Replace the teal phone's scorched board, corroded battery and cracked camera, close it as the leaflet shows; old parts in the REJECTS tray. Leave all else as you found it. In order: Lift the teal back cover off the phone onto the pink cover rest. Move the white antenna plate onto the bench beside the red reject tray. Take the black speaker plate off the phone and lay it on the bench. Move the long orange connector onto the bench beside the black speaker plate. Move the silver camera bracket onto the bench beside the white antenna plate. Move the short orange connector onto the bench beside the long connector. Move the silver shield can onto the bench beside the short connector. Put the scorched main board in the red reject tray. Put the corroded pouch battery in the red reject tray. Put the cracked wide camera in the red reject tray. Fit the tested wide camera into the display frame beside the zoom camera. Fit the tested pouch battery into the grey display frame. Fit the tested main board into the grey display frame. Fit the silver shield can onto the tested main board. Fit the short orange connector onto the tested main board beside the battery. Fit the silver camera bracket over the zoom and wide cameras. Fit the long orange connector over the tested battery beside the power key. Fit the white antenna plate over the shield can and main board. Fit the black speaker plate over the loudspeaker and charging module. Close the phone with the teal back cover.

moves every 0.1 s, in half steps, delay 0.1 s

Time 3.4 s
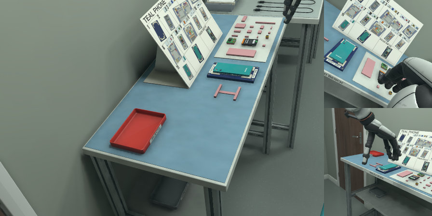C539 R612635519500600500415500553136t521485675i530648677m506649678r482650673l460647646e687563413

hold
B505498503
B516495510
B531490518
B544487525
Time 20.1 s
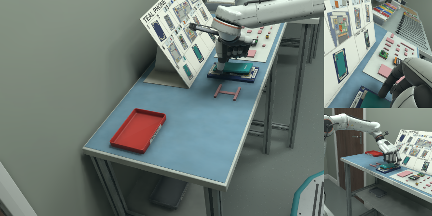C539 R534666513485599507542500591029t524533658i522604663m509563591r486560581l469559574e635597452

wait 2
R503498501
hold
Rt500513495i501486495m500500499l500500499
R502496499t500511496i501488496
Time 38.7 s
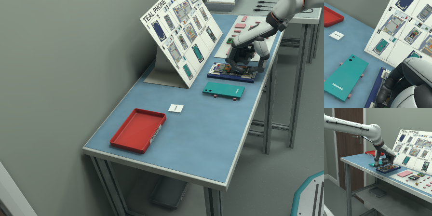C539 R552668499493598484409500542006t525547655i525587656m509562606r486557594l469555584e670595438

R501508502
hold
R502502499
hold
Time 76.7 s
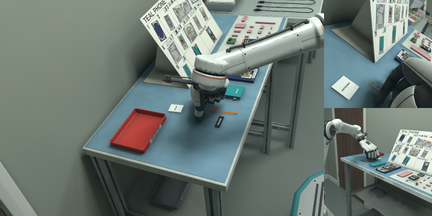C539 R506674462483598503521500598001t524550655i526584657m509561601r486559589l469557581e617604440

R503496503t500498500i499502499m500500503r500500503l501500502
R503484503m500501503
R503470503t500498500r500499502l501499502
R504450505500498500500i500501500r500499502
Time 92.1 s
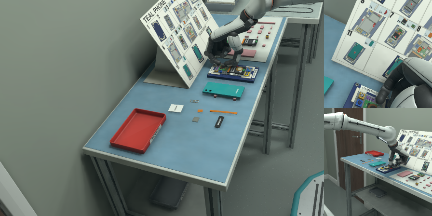C539 R534670519491599485414500551002t525549655i526584656m509561605r486557594l470556584e651594452

hold
Rt499504500i500495500
Rt500500499i500499499
Rt500502498i500497498m500500499r500500498l500500499
Rt501504497i501495497m500500495r500500496l501500496
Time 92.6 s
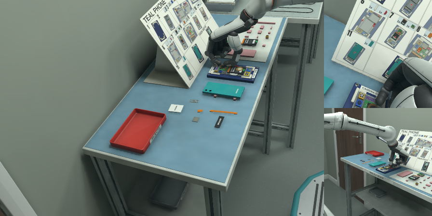C539 R534670519491599485414500551000t524552655i526582657m509561605r486557594l470556584e651594452

Rt501505497r500500496l501501496
Rt501506497i501494497m500500495r500500496l501501496
Rm500500495r500500496l501501496
Rr500500496
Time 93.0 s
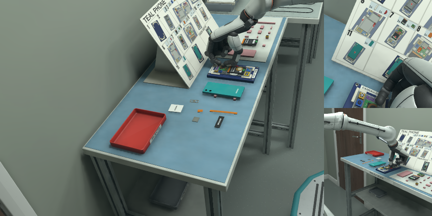C539 R534670519491599485414500551000t525552654i526581656m509562599r486557589l470556580e651594452

Rm500500496r500501496l500501497
Rm500500496r500501496l500501497
hold
Rm500500496r500501496l500501497
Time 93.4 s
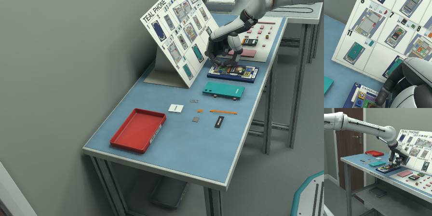C539 R534670519491599485414500551000t525552654i526581656m510562594r486558584l470558576e651594452

hold
R502496499t500506498m500501497r499501497l500501498
R502494499
R502494499m500502498r499502499l500501499
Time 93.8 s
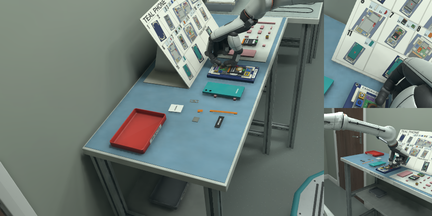C539 R534670519491599485414500551000t525552655i526581656m510562590r486559580l469559573e651594452

R502492499
R500480500
R498470496
R487462480
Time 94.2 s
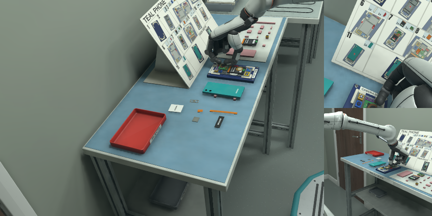C539 R534667519491598485414500551000t524552655i526581656m510564589r485560580l469560572e652594452

R472462456500502500500
R457476432500504500500
R446492417500504500500
R440500409500504500500
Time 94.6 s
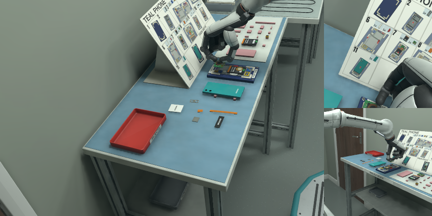C539 R527661508491598485415500553000t524552655i526581656m510564589r485560580l469560572e651594451

R440500410500504500500
R440498409498504501500
R440498410498504501500
R441498412
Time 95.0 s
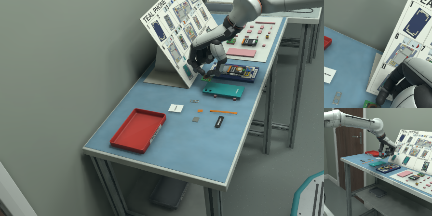C539 R513661488491599486417501556000t524552655i526581656m510564589r485560580l469560572e646595450

R438498414501502502500
R431498419499504503500
R425498426499504503500
R418498434499504503500
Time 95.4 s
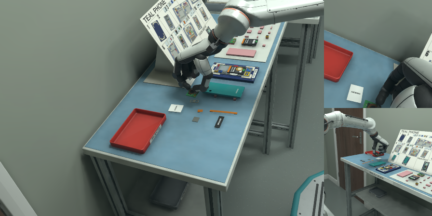C539 R498661470490599486419500559000t524552655i526581656m510564589r485560580l469560572e635597449

R415500437498504501500
R416500439498504501500
R415498437499504503500
R415496437
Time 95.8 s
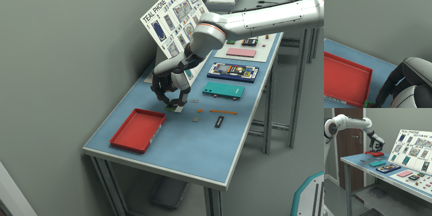C539 R479661455490599486421501562000t524552655i526581656m510564589r485560580l469560572e616605446

R417498441501504502500
R427498449
R438498453499502503500
R445504461500502504500
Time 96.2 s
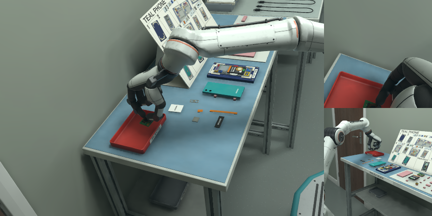C539 R462661443490599487423501564000t524552655i526581656m510564589r485560580l469560572e597619441

R456528469499502503500
R468548477
R484546489499500503500
R497532499
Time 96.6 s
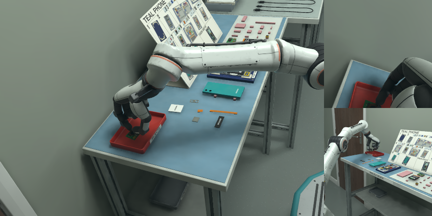C539 R453668436490599487424501564000t524552655i526581656m510564589r485560580l469560572e589629438

R503516503
R503508503
hold
hold
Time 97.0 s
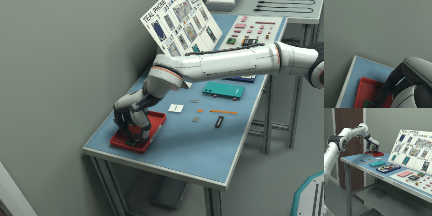C539 R453672436489598487424500564000t524552655i526581657m510564589r485560580l469560572e590627439

hold
hold
R503498503
hold
R503498503
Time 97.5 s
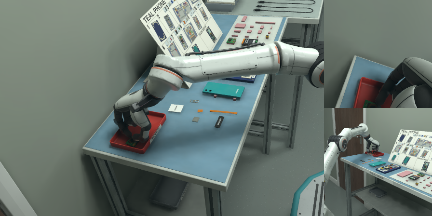C539 R453672436489598487424500565000t524552655i526581657m510564589r485560580l469560572e590627439

hold
hold
Rt501506497i501495498r500501499
Rt501503499i501498499
Rt500499500i500501500r500499500
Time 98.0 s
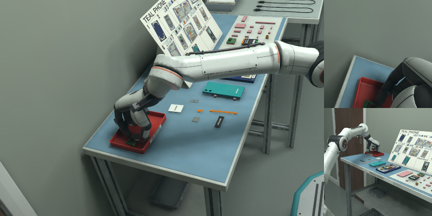C539 R453672436489598487424500565000t525552655i526582657m510564589r486561579l469560572e590626439

Rr500499500
Rt499498500i499502500
Rt500498500
Rt500498500
R503496501
R503494501
R503492501m500499505r500499502l501498503
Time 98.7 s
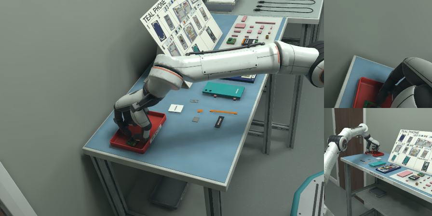C539 R453672436489598487424500565003t524550655i525584657m510564589r486560580l469560572e590626439

Rm500499508r500498509l500498505
Rm499499508l501497508
Rm499500509r500499505
Rm499502505r500500503l500500504
